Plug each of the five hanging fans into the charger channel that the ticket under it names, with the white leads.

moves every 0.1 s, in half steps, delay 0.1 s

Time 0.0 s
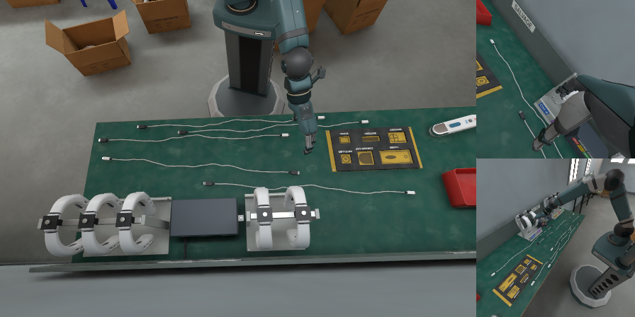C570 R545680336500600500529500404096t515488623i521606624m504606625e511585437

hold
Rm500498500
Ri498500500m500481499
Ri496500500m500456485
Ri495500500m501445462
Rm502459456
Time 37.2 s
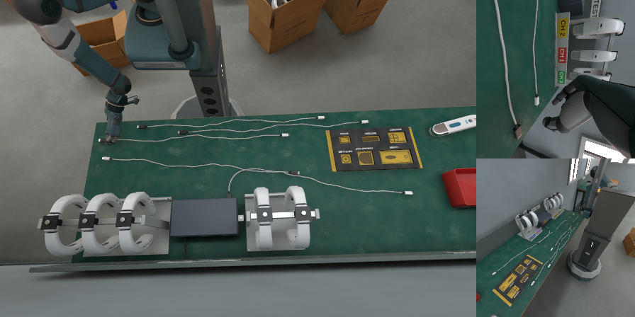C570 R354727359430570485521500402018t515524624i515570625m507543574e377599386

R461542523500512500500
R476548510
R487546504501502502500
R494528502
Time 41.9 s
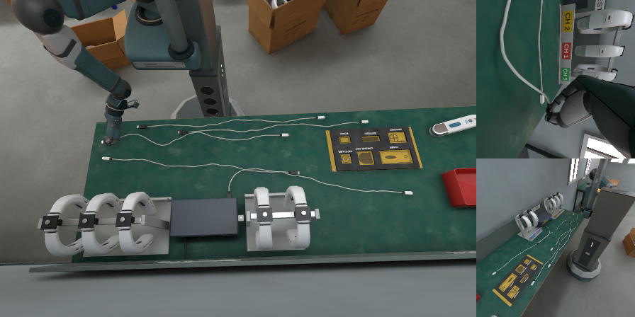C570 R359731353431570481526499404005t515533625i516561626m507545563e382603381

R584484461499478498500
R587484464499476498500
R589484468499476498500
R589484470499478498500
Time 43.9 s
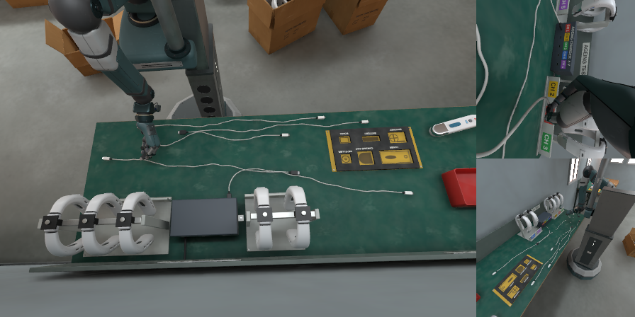C570 R402724335449571452567498426005t515533625i516561626m507545563e408596374

R500500500 B536502560
R500500500500498500500 B540502569
B542503573
B545503578
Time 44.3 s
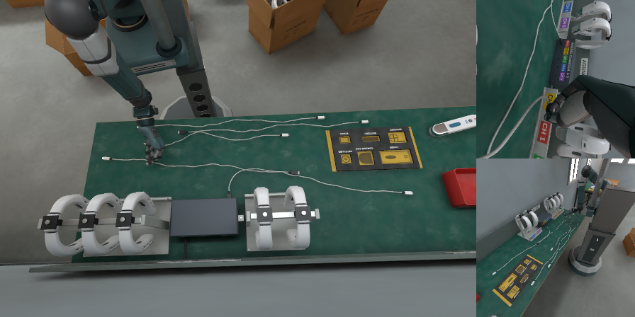C570 R409724330459571442580498440005t516533625i515561626m507545563e407596370

R500500500 B547504581
B548504582
B548504582
B548504580
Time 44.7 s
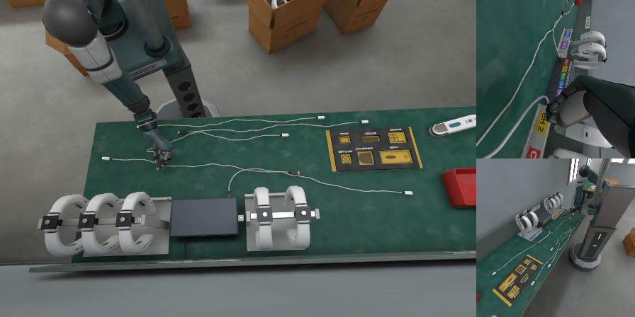C570 R419724326474571434592498462005t516533625i515561626m507545563e407596364

B547504579
B545503575
Rt501512496 B542503570
B539503567
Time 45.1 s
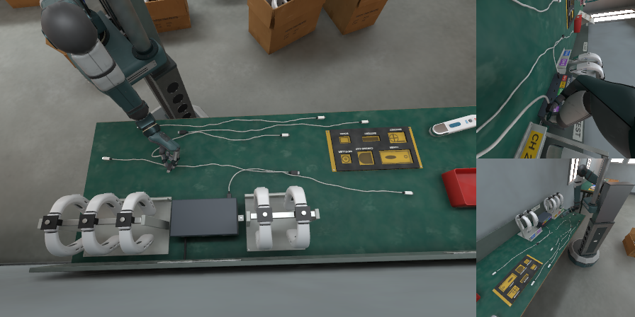C570 R428724325490571430599498484005t516533625i515561626m507545563e408596359

B535503561
R500500500 B530502552
R500500500500500500500 B526502543
Rt500510497 B521501535
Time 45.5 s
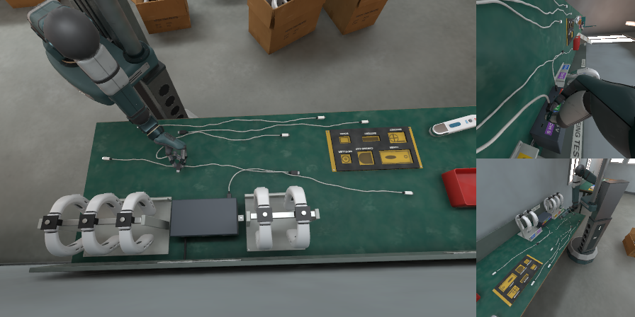C570 R436724325501571430600498500005t516534624i515562626m507545563e410596355

R498500501 B516501527
B510501517
R498500501 B504501509
hold
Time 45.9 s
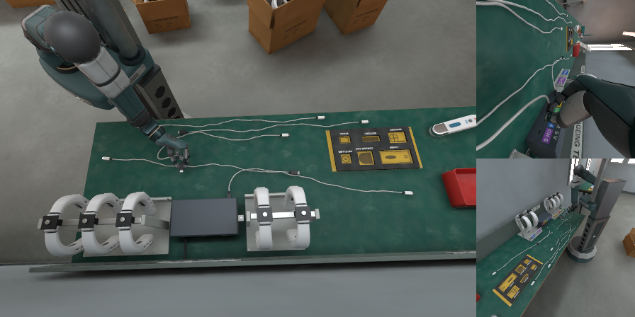C570 R437724325505571430600498505005t515534624i515562626m507545563e411596354

hold
hold
hold
hold
